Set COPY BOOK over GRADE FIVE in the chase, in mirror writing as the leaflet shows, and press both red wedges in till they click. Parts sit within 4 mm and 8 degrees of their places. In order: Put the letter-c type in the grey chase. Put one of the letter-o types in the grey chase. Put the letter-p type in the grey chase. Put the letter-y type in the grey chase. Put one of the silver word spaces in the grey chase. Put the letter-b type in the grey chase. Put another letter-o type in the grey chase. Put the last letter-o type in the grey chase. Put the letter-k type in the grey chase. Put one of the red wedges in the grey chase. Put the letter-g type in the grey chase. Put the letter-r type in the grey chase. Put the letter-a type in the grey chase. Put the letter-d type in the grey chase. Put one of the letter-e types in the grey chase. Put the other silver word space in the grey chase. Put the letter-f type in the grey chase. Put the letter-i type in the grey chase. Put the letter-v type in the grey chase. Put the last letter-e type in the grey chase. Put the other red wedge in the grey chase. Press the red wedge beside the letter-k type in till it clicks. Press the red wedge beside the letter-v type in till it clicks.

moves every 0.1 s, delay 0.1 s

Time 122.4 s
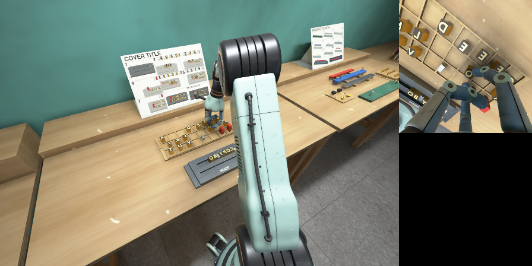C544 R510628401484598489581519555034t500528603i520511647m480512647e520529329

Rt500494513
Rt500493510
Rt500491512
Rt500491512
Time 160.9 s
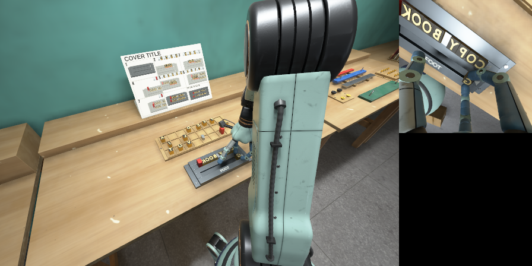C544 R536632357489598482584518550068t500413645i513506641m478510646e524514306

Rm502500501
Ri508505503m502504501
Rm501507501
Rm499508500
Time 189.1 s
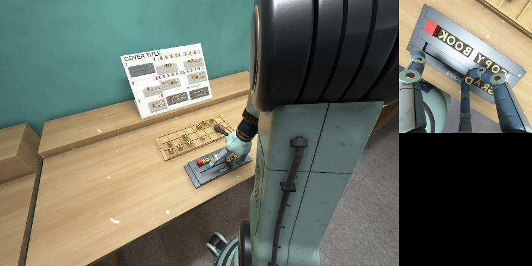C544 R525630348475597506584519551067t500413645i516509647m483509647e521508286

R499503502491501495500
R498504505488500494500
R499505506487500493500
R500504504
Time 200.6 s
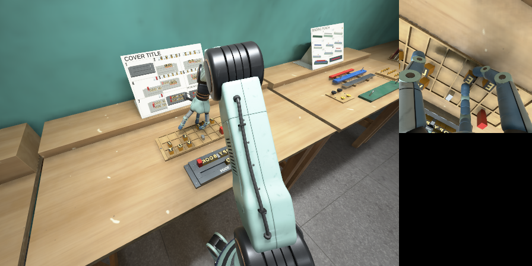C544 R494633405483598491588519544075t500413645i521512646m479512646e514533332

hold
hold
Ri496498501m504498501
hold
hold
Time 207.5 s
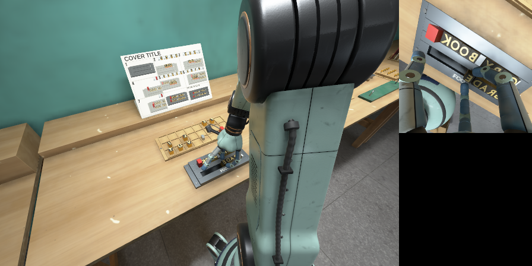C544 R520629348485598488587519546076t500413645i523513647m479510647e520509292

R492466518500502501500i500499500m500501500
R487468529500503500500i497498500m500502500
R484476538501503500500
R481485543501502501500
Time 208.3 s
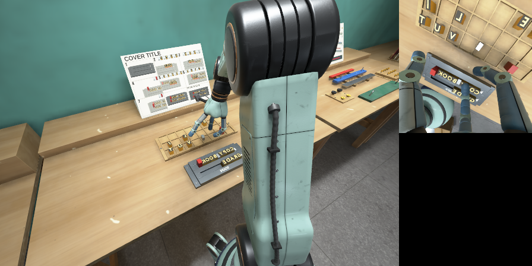C544 R507616377484598490590519540076t500413645i522512647m479512647e519514304

R484527527
R489526516502502501500
R494521507
R498512501
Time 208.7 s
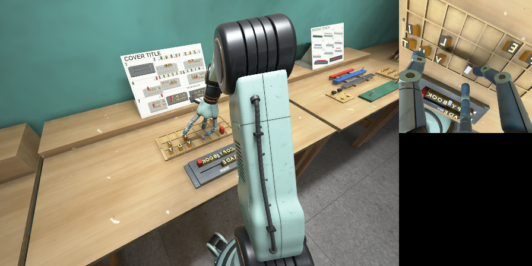C544 R501627387483598492591519537076t500413645i522512647m479512647e516521317

R499506499
hold
hold
hold
R497505499500495500500
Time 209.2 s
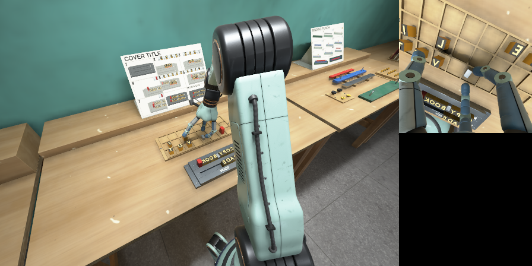C544 R501629387483598493591519537076t500413645i522512647m479512647e516521318

R495509497500491500500
R495511497500493500500
R496509497
R497507498
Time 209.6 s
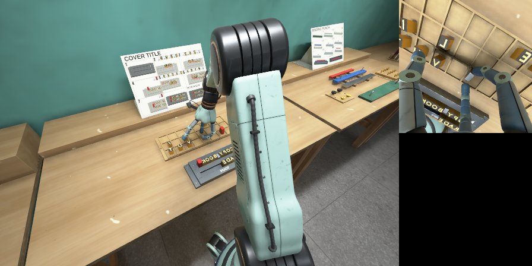C544 R499632386483598491587519545076t500413645i522512647m479512647e515523319

R498504499
hold
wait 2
Ri495498500m504498500
hold
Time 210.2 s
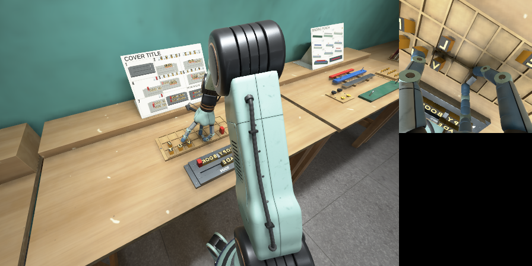C544 R499634386483598491587519545075t500413645i522512647m479512647e515523320

Ri495498500m504498500
Ri496498499m504498499
Rm504498499
Ri495497499m505497500
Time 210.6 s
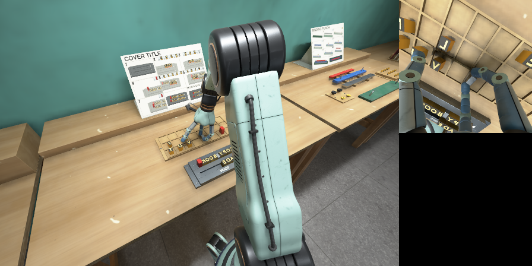C544 R499634386483598491587519545070t500413645i518510647m482510647e515523320

Ri494497499m504498500
Ri494498499m504498500
Ri492498497m506498498
Ri491499496m508498497
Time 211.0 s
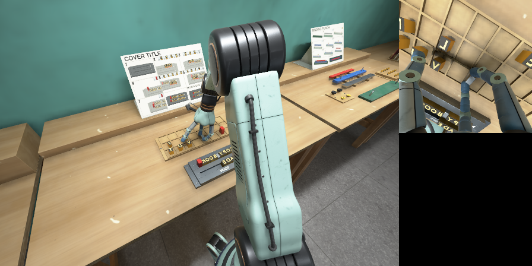C544 R499634386483598491587519545068t500413645i517508648m483509648e515523320

R500501500i491500497m509499497
hold
R500499499
R501492498501499501500
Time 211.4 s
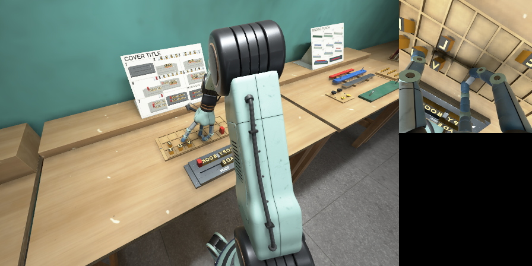C544 R499634386483598491587519545067t500413645i516508647m483509648e515523320

R502485495
R507481483502499501500
R513482470503498501500
R517487460503498502500
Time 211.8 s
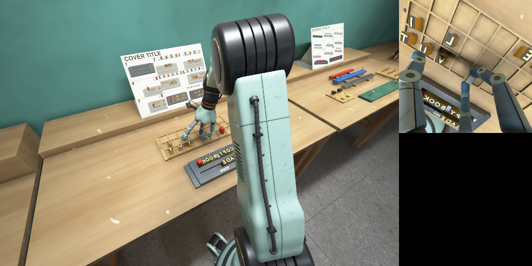C544 R501627380482598494586519547067t500413645i516508647m483509648e517517309

R519492456503498502500
R520496454503497502500
R520498453503497502500
R519500456503498502500
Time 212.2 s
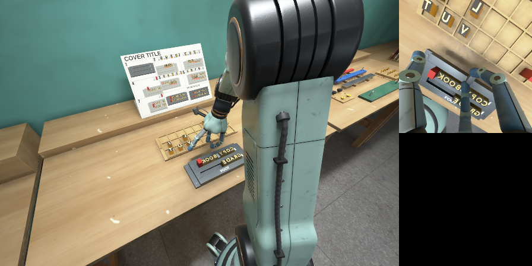C544 R508624364479598498584519551067t500413645i516509647m483509648e519511296

R517501460503498502500
R513502469502498501500
R509503480
R504504491500499500500
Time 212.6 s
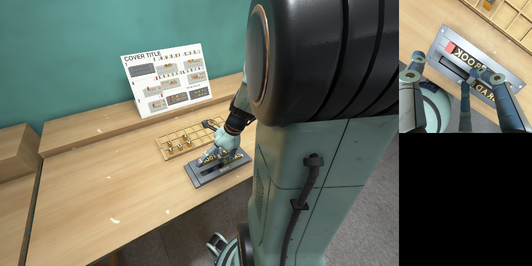C544 R515625347476597502582519554067t500413645i516509647m483509648e520507281

R501504498
hold
hold
hold
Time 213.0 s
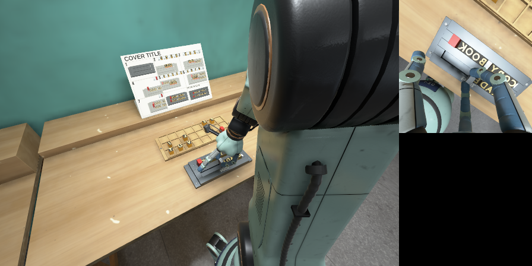C544 R516626345475597502581519555067t500413645i516509647m483509648e520507279

R501505500501500501500
R501510499502500502500
R501510499502500501500
R500508500
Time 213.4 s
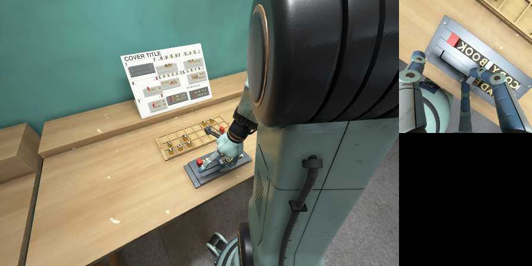C544 R516629344474596504581519555067t500413645i516509647m483509648e520507281

R500505500
R501503500
R501501498
R501501497499500500500
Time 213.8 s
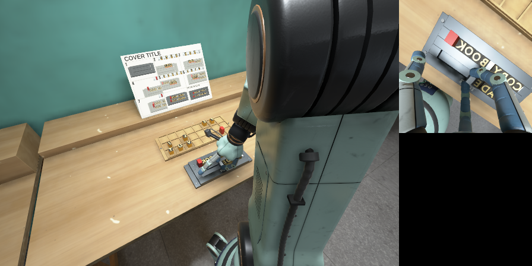C544 R516631344474596504581519555067t500413645i516509647m483509648e520507282

R500501499495500498500
R499503502491500495500m502499498
R498504504488500493500i492500497m501499498
R499504505488500493500m500499498
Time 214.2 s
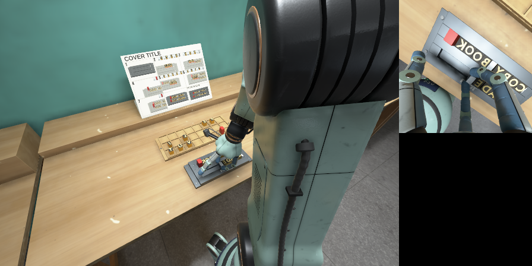C544 R516631344479598496582520554068t500413645i517508648m483509648e520508285

R500503503492500496500m503499498
R501502501i493500498m506499497
Rm509499497
hold
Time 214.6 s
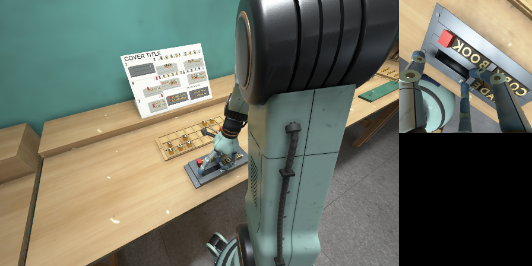C544 R516632346484598487583521552067t500413645i515508647m482509647e520510292

R500501500
hold
Ri504502500m496502500
hold
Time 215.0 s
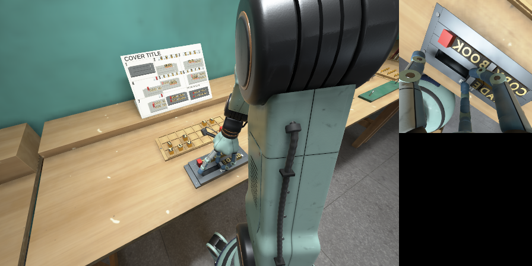C544 R516632346483598487583521552067t500413645i515508647m483509647e520510292

Ri504502499
Rm496503499
Ri504504500m499501500
Ri506505502
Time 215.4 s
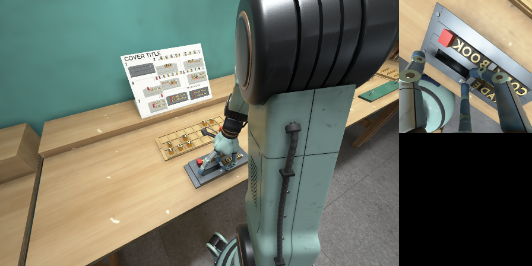C544 R516632345483598487583521552071t500413645i517508645m479511646e520510292

Ri507506503m501499501
Ri507506503m502499501
Ri507506503m503498501
Ri508506503m503498501
Rm503498500
Rm501500499
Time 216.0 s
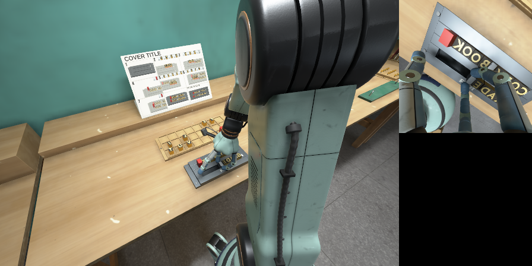C544 R516632345484598487583521552070t500413645i518510646m481509647e520510292

Ri508505503m499501499
Rm498502499
R500497502i509504503
R500487503
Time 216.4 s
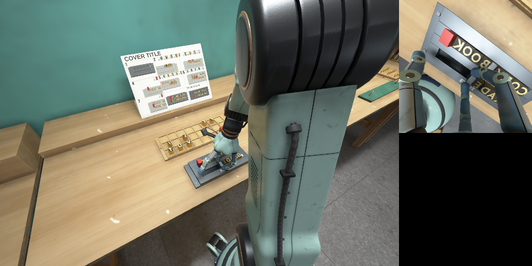C544 R516632345483598487583521552071t500413645i518510646m481510646e520510292

R499476510i509502502
R499466520i502500500
R500465532i497499499m499501500
R500469542500501500500i495499498
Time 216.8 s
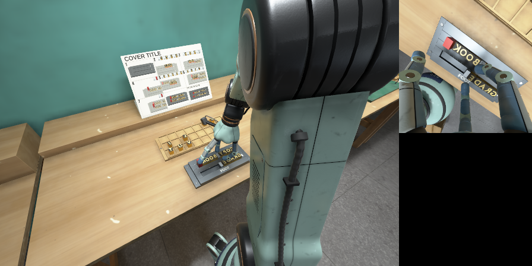C544 R516621352484598487583521552077t500413645i527513648m480511646e520509289

R499477549
R499483552501501500500i497500499
R499490553
R499494555501501500500
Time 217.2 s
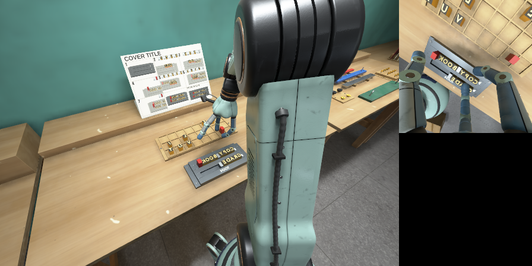C544 R516611375484598488584520551075t500413645i522512647m479512646e521514304

R498499555501501500500
R498504555m500501500
R498509554502501500500
R498514553
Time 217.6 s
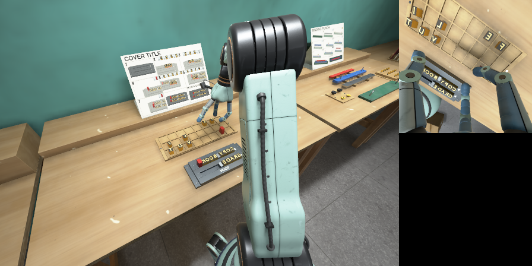C544 R515612399484598488585520550075t500413645i521512647m479512646e522524323

R497521549
R497530542502501501500
R497532530
R497527515
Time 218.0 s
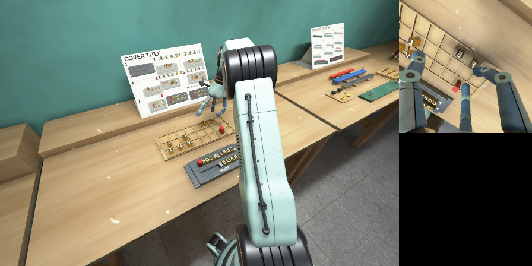C544 R514621415483598489585520549075t500413645i521512647m479512646e523536336

R497518505501501500500
R498509501
R499504500
hold
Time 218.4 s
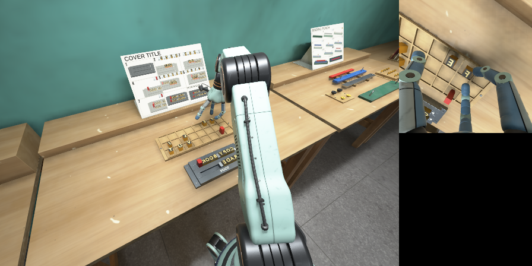C544 R513628418483598490585519548075t500413645i521512647m479512646e523541341

hold
hold
R499505498500501500500
R497510496500502500500
R496511497
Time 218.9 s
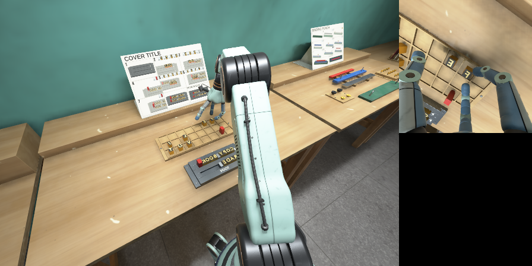C544 R513630417483598490586519548075t500413645i521512647m479512646e522541341

R497509498
R498507499
R499504499
hold
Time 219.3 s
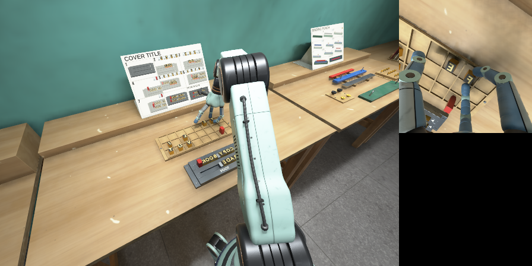C544 R511633416483598490586519547075t500413645i521512647m479512646e522541341

R500500500
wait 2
Ri496498501m503498501
hold
Ri496498500m504498500
Ri496497499m504497499
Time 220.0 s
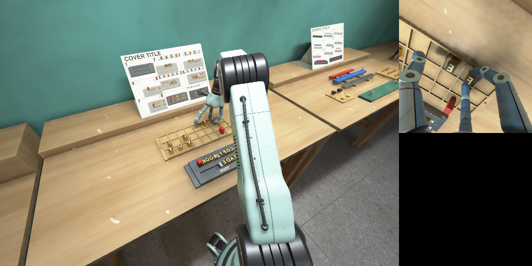C544 R511633416483598490586519547072t500413645i519511648m481511647e522541341

Ri497498499
Ri496498499m505497499
Ri494498498
Ri493498498
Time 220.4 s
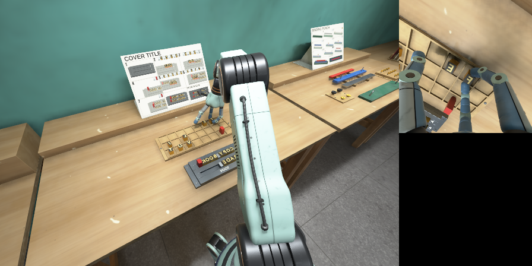C544 R511633416483598490586519547069t500413645i517509647m483509647e522541341

Ri493498498m506499499
Ri492498497m507499498
Ri492499497m509500497
hold
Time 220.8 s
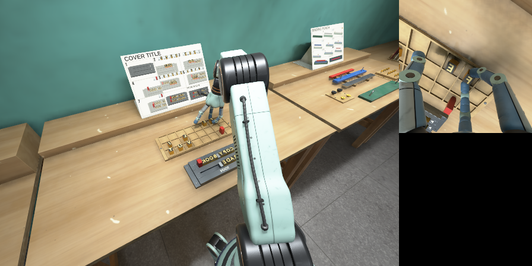C544 R511633416483598490586519547067t500413645i516508647m483509648e522541341

R500499499
R500492497501500500500
R500484491
R500482476501500500500
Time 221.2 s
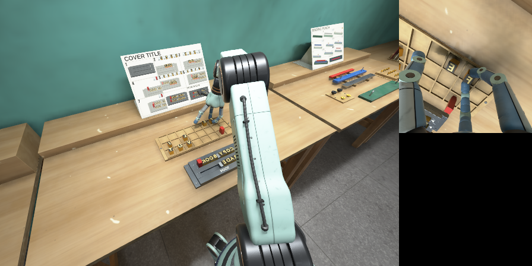C544 R511631415483598491586519547067t500413645i516509647m483509648e522538338

R501484461502500501500
R502488451502500501500
R502492447502499501500
R501495447502499502500
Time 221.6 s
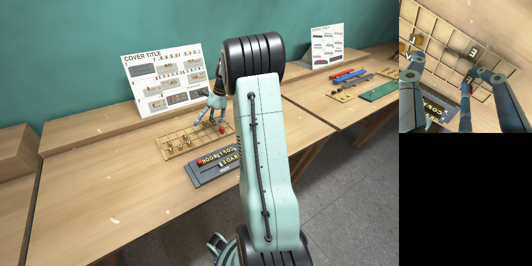C544 R512625398482598494586518548067t500413645i516509647m483509648e521523321

R501497446502499502500
R502498445502499501500
R502498446502500501500
R501499445502500502500
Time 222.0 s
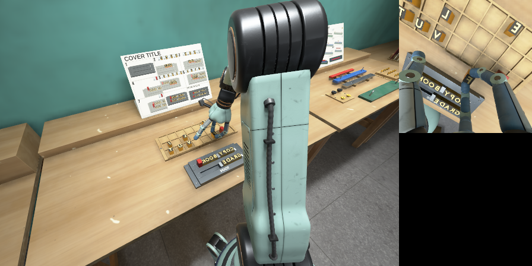C544 R513624375479598499585518550067t500413645i516509647m483509648e520512301

R501500446502499501500
R502501448502499501500
R501502453
R501502464500500501500
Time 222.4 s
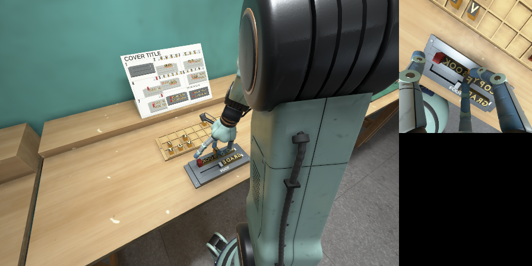C544 R513624352477597503584518551067t500413645i516509647m483509648e520507282

R501503477
R501503489500499500500
R500503497
hold
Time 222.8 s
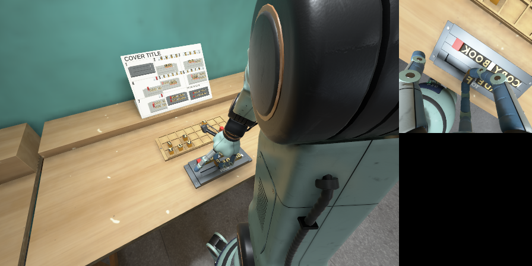C544 R514625343477597503584518551067t500413645i516509647m483509648e520507277

hold
hold
R500505500500502502500
R500510500501504503500
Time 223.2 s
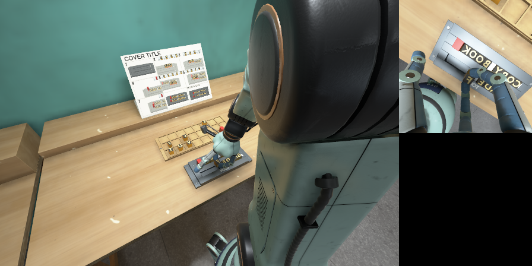C544 R513626343476597503584519551067t500413645i516508647m483509648e520507278

R501510501
R501507500
R500504500501501500500
R500503499
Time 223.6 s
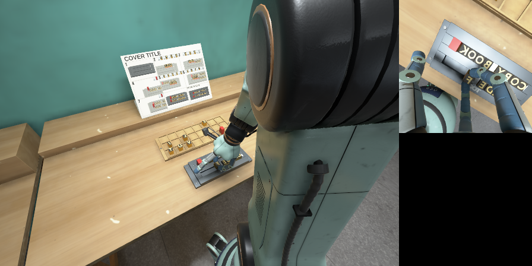C544 R514630343474597505585520549067t500413645i516509647m483509648e520507280

R501502498500500500500
R502501497499500500500
R501501500495500497500
R499502502491500495500i498500499m502499498
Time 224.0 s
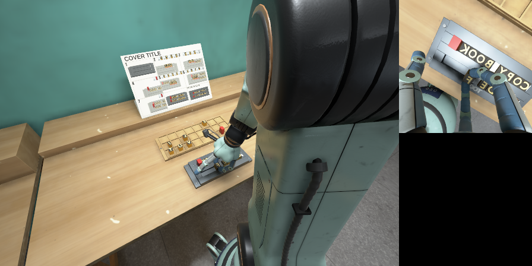C544 R514631343475597504585520548067t500413645i517508647m484510648e520507281

R498504504488500494500m503498498
R499505505488500494500m503497497
R500504504492500496500i497500499m505497497
R500503503497500498500i498500499m506497497
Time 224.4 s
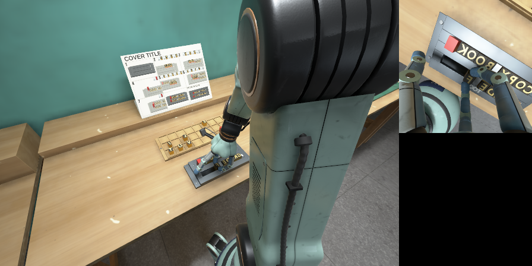C544 R514632344483598488587520545067t500413645i517508647m483508646e519509290

R500502501i499501500m507498498
Rm507500499
Rm507502500
Rm508503500
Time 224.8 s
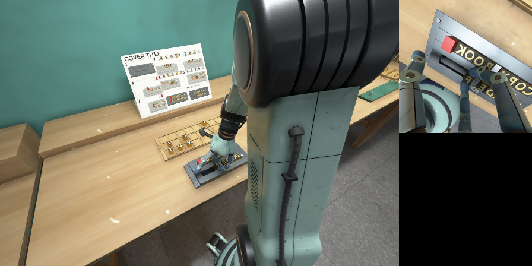C544 R514632344484598487587520545067t500413645i517507646m484508647e519509291

Rm508503499
Ri504502499m499506499
Rm498505499
hold
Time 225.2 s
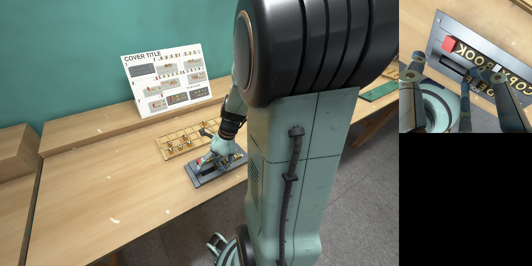C544 R514632344484598487587520545067t500413645i517507647m484509647e519509291

Ri505503500m497503499
Ri507504502m495502500
Ri508505503m493501501
Rm495500502
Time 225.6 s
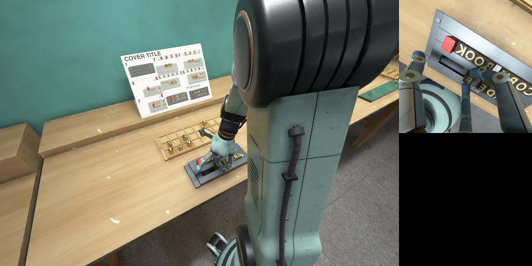C544 R514632344484598487587520545070t500413645i517507644m480512646e519509291

Ri508504503m497498502
Ri509504503m500497501
Rm501496501
Rm502497501
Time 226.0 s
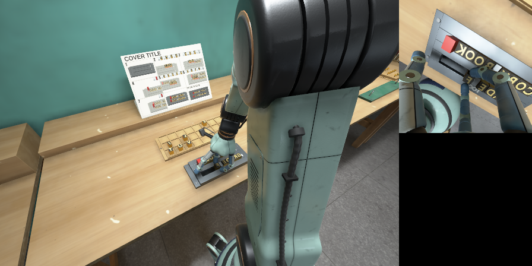C544 R514632344484598487587520545072t500413645i518508645m478511647e519509291

Rm503499501
Rm503502500
R499499502i509504503m502505500
R498491502m500508499
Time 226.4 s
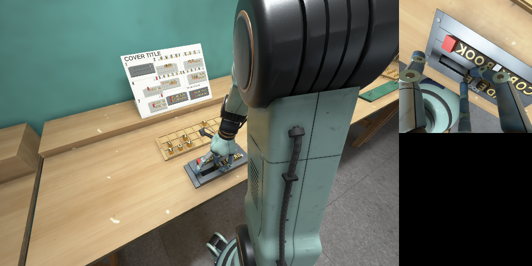C544 R514632344484598487587520545070t500413645i519508645m481510648e519509291

R493480505500499501500m498505499
R484472511501497501500i507503502m498500500
R475471516501497500500i499501500m498498500
R467476521500496500500i496500499
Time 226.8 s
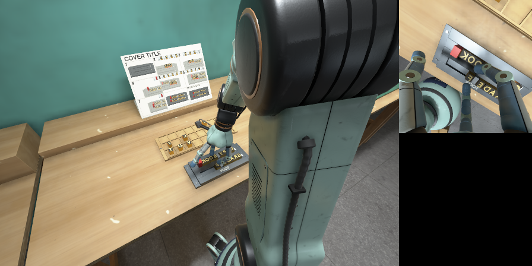C544 R508622349485598488586519547079t500413645i527512648m479513647e519508286

R462483525500496501500i494500498
R460490527501496501500i496500499
R459495527501496501500
R458498527501495501500
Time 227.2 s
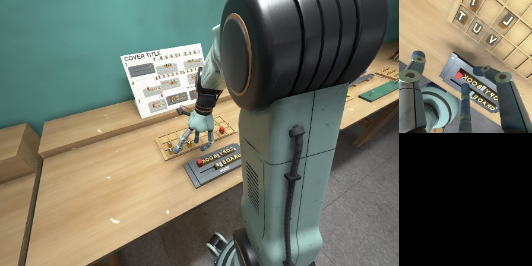C544 R491616360485598487583519553075t500413645i522512647m479512647e516511294

R458502527501495501500
R458507526502496502500
R460512524502496502500
R464518521501497501500
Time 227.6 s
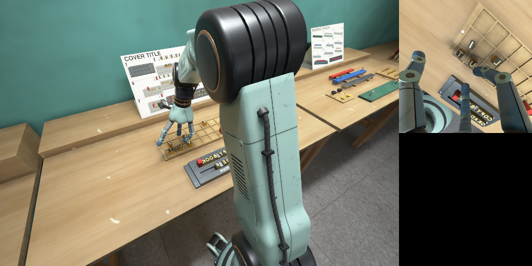C544 R475618369486598488579519558075t500413645i522512647m479512647e511515303

R471521516501497501500
R483519509
R492515503501499501500
R497509500
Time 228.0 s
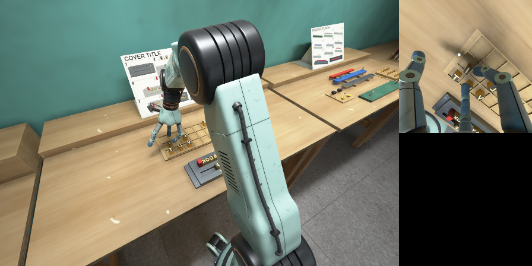C544 R464627375486598488577519561075t500413645i522512647m479512647e504522313

R499504500
R500501500
hold
hold
R498506498
